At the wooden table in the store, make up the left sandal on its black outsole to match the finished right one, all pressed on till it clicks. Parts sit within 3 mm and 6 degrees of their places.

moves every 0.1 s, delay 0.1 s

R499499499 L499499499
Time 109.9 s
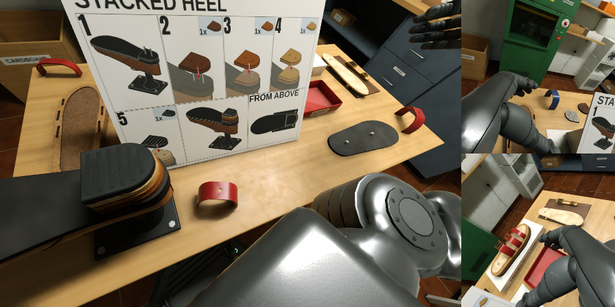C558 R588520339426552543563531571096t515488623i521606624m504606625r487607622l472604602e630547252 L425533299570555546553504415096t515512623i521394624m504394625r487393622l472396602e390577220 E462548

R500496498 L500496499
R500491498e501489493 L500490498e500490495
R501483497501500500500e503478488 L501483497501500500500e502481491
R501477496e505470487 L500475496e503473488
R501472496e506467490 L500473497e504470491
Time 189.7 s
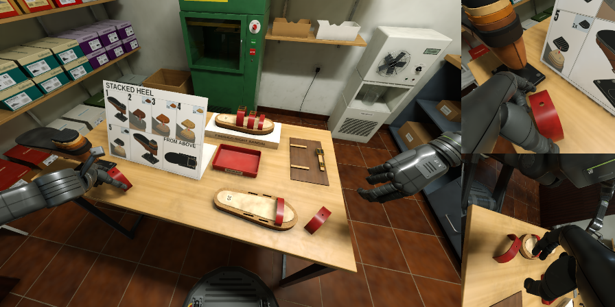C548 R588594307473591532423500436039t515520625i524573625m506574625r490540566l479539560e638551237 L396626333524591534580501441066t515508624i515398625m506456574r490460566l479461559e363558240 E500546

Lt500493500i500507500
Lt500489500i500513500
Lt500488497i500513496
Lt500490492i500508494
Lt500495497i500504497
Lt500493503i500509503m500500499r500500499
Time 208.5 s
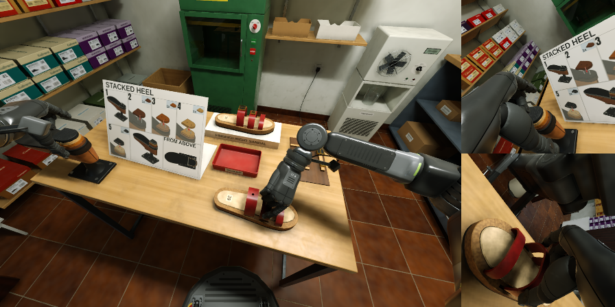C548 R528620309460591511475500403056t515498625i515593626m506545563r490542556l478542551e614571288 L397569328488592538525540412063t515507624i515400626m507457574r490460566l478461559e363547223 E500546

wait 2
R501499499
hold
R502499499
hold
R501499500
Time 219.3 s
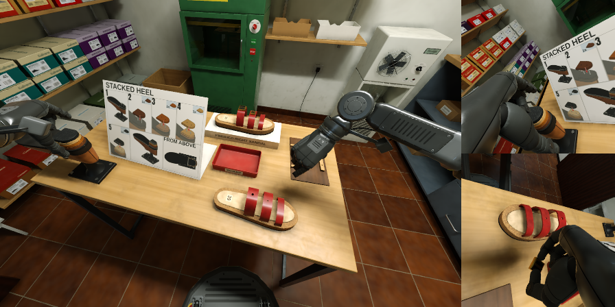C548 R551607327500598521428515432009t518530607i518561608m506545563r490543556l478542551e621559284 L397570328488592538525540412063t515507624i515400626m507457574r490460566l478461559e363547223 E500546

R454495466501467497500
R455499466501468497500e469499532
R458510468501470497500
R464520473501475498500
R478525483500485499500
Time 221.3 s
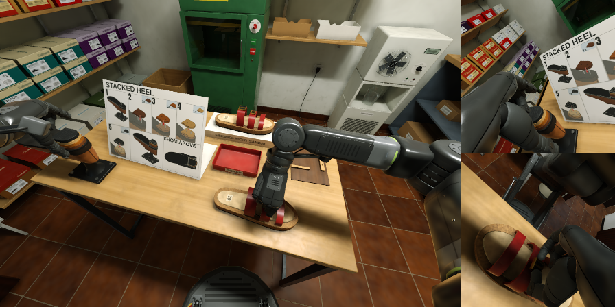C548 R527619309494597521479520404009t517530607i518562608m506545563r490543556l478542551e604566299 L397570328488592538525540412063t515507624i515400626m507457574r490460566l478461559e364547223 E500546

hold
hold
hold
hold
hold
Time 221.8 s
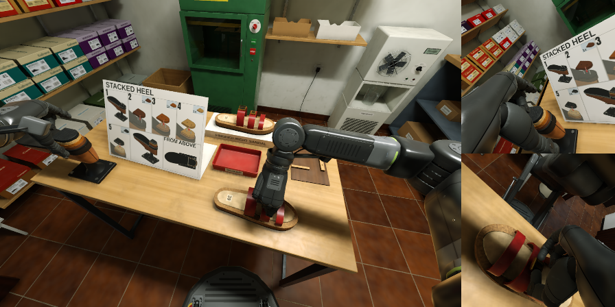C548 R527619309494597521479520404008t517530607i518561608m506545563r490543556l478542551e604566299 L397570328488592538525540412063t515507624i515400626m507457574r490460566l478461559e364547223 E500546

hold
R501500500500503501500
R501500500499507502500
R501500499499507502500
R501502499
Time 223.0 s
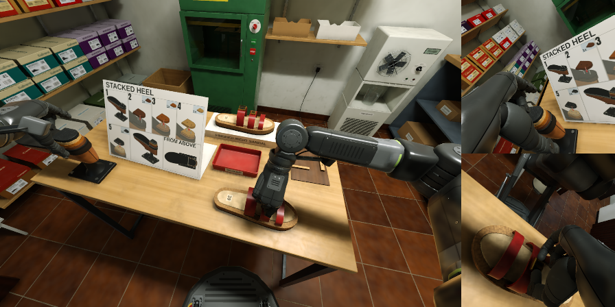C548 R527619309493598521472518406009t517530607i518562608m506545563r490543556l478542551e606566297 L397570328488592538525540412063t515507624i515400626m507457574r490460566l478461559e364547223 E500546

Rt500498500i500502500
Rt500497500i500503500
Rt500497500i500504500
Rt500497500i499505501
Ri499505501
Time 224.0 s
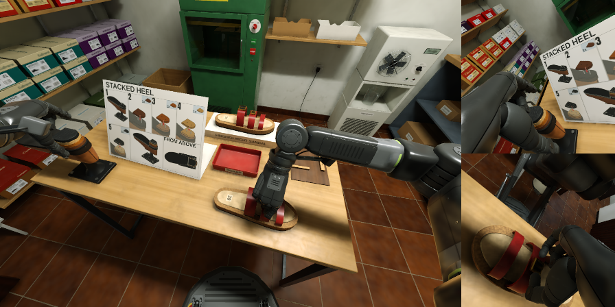C548 R527618309493598521472518406017t517525607i517569608m506545563r490543556l478542551e606566297 L397570328488592538525540412063t515507624i515400626m507457574r490460566l478461559e364547223 E500546

R501489505t500501500i500499500m500499505r500498503l500499503
R502495510t500501499m500498507r500498506
R502499512m500498507r500499505l501498506
R502500511m500500506r500500503
R501500506m500500504r500500502l500500503
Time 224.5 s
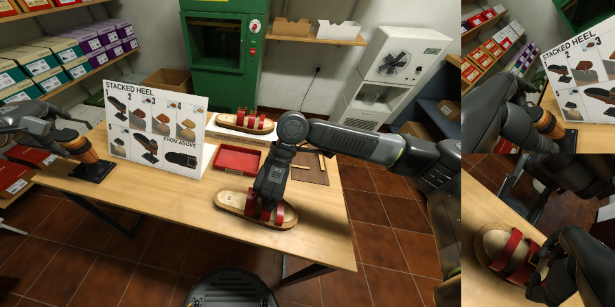C548 R528616313493598521472518406015t517526606i517568608m506543571r490541562l479539557e605565298 L397570328488592538525540412063t515507624i515400626m507457574r490460566l478461559e364547223 E500546

Rm500500503r500500502l500500502
Rr500500502l500500502
Rr500500502
Rr500500502
R501500500t501500500r500500502
R502501501
R502502501
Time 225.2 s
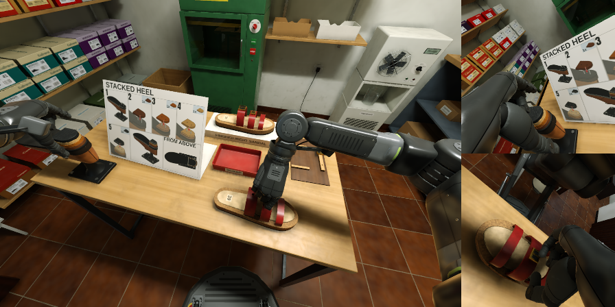C548 R528616314493598521472518406015t517526606i517568608m506543574r490541565l478539559e604565298 L397570328488592538525540412063t515507624i515400626m507457574r490460566l478461559e364547223 E500546

R501503500
R501504500
R501505500
R501505500
R501507501
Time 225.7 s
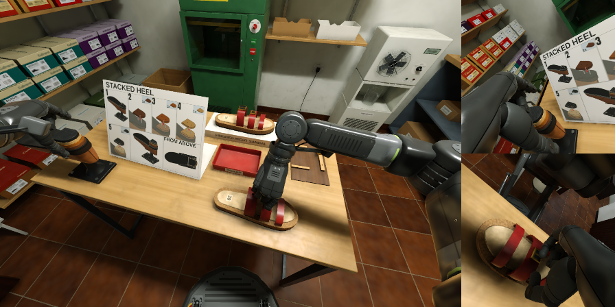C548 R528617314493598521472518406014t517526606i517567607m506543574r490541566l478539559e604566298 L397570328488592539525540412063t515507624i515400626m507457574r490460566l478461559e364547223 E500546

R502508501i500500501
R502509502
R502510502
R502499502i499502503
Ri499503505
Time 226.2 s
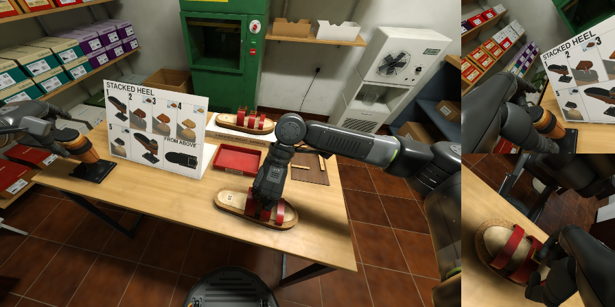C548 R528618314493598520472517406013t517526606i518565604m506543574r490541566l478539559e604566299 L397570328489592539525540412063t515507624i515400626m507457574r490460566l478461559e364547224 E500546

R502500502i499504504
Ri499503503
hold
hold
R502504501
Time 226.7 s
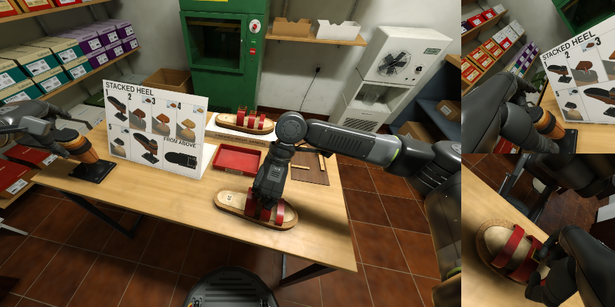C548 R528617314493598521472518406014t517526606i517567608m506543574r490541566l478539559e604566298 L397570328488592539525540412063t515507624i515400626m507457574r490460566l478461559e364547223 E500546

R502506502
R502508502
R502510501
R502512502i499503503
R503514502
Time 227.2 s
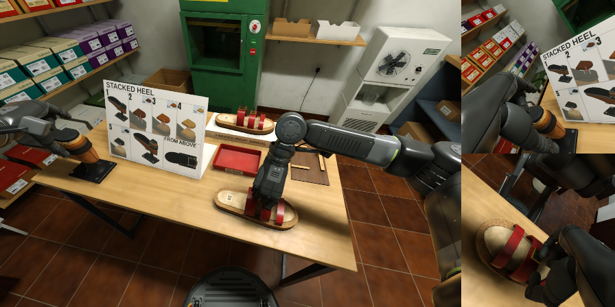C548 R528618314493598520472518406014t517526606i518566606m506543574r490541566l478539559e604567299 L397570328488592539525540412063t515507624i515400626m507457574r490460566l478461559e364547224 E500546

R503516503i499505504
R503517503i499506506
R502500502500500500500i498507507
R503499503i498509508
R502501503501500500500i498509507
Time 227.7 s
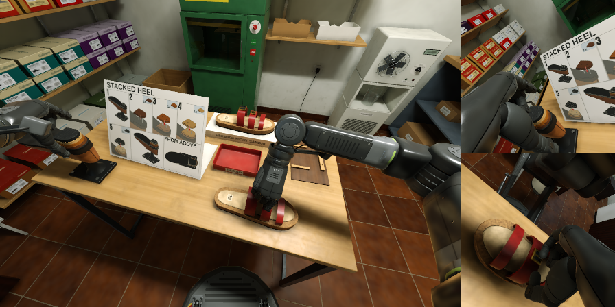C548 R528618314493598519471516406013t517526606i518566607m506543574r490541566l478539559e604567299 L397570328488592539525540412063t515507624i515400626m507457574r490460566l478461559e364547224 E500546

R501504501
hold
hold
R504494503501502499500t499499500i498508505
R510484508502505500500t499493501i498515504
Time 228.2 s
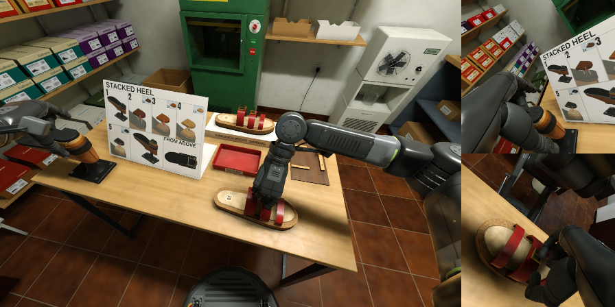C548 R528617314493598520471517406014t517526606i517567608m506543574r490541566l478539559e604566298 L397570328488592539525540412063t515507624i515400626m507457574r490460566l478461559e364547223 E500546

R521479518503513501500t499492500i498517501
R533480527504520503500i500504497
R542486534506526504500i501496496
R545491536508527505500e532491469
R544496537510527506500i501496498
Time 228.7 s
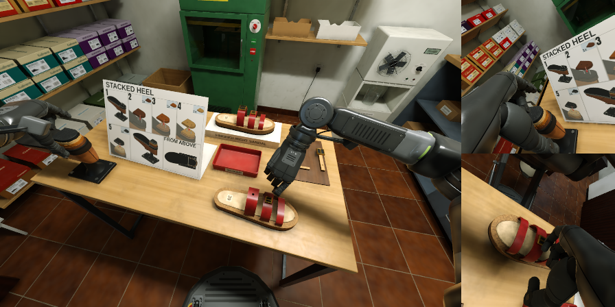C548 R541609326496596528444521420028t516518606i516578609m506543574r490541566l478539559e616562288 L397569328488592538525540412063t515507624i515400626m507457574r490460566l478461559e364547223 E500546

R544499537511527506500
R544502537509527506500i500499500
R544503537506527506500
R544504538501526506500
R544506540497526507500
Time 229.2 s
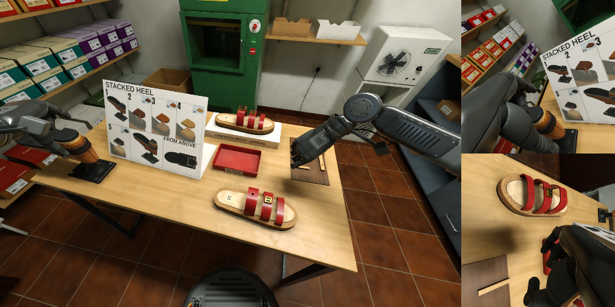C548 R563609345503591541413522457026t516518606i516576608m506543574r490541566l478539559e625562277 L397569328488592539525540412063t515507624i515400626m507457574r490460566l478461559e363547223 E500546

R543508541493526507500
R542511540489527506500e489502516
R542513539487527506500e484501523
R541516538488526505500
R535524533491523504500
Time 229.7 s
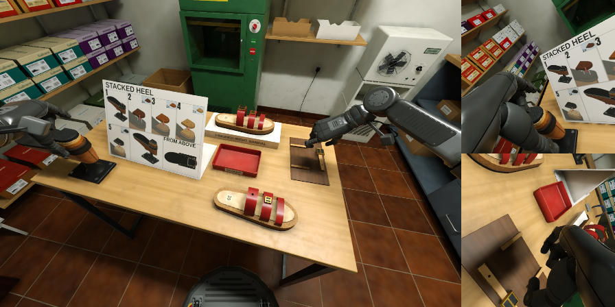C548 R585615364507597522400508498026t516518606i516576608m506543574r490541566l478539559e619564284 L397570328488592538525540412063t515507624i515400626m507457574r490460566l478461559e363547223 E500546

R528531527495519503500
R517531516498511501500
R507525506
R500514501
R499505499
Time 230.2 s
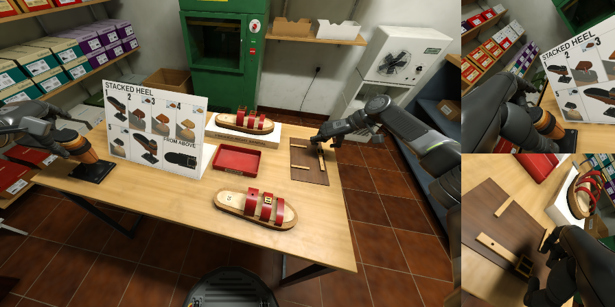C548 R594628373508599513402505520026t516518606i516576608m506543574r490541566l478539559e612569290 L397570328488592538525540412063t515507624i515400626m507457574r490460566l478461559e363547223 E500546

hold
hold
hold
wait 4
R499506499
R498512499499500501500
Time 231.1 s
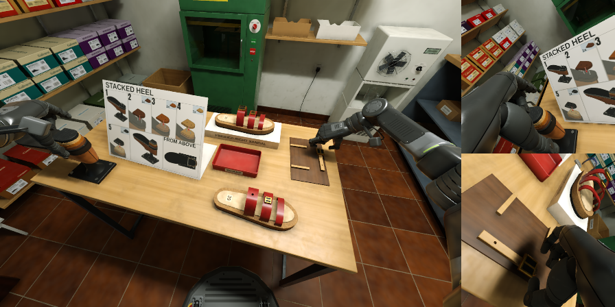C548 R594629373508599514402505519026t516518606i516576608m506543574r490541566l478539559e612570290 L397570328488592538525540412063t515507624i515400626m507457574r490460566l478461559e363547223 E500546

R498515499
R499512500
R500507499
R501503499
hold
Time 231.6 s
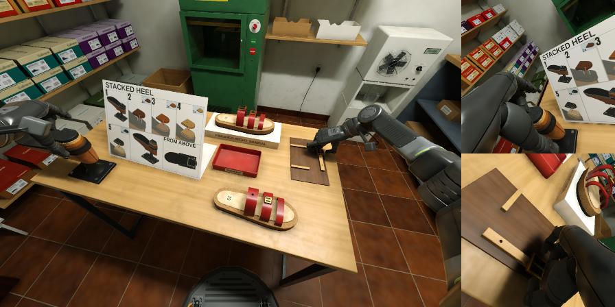C548 R593635373507599513402505519026t516518606i516576608m506543574r490541566l478539559e611572291 L397570328488592538525540412063t515507624i515400626m507457574r490460566l478461559e363547223 E500546

hold
hold
Rt500505500i500494500
R500498500t501510500i501489500
Rt501511500i501488500
Ri501495500
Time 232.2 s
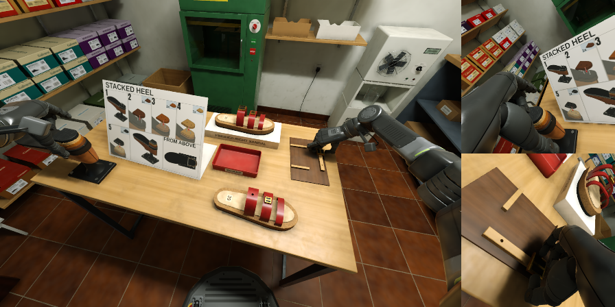C548 R594635373507599513402505519015t517525607i517567608m506543574r490541566l478539559e611572291 L397570328488592538525540412063t515507624i515400626m507457574r490460566l478461559e363547223 E500546

Rt499496500i500499499
Rt500497499i501497498m500500499r500500499l501500499
Rt500499498i501494497m500500497r500500497l501500497
Rt500502499
Rt500504499i501493498m500500497r500500497
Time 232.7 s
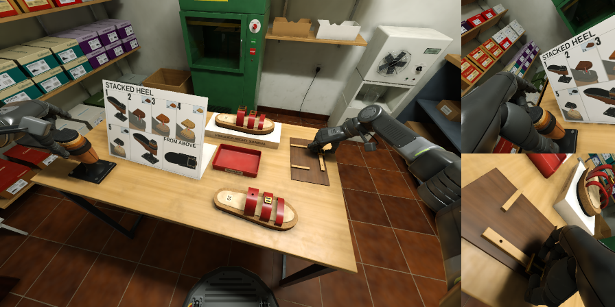C548 R594635373507599513402505519016t517523606i518565607m506543571r490541563l479540557e611572291 L397570328488592538525540412063t515507624i515400626m507457574r490460566l478461559e363547223 E500546

Rt500506498m500500497r500500497l500500498
Rm500500497l500500498
Rm500500497r500500497l501501498
R500499500m500500497r500500497l501501498
R500497500
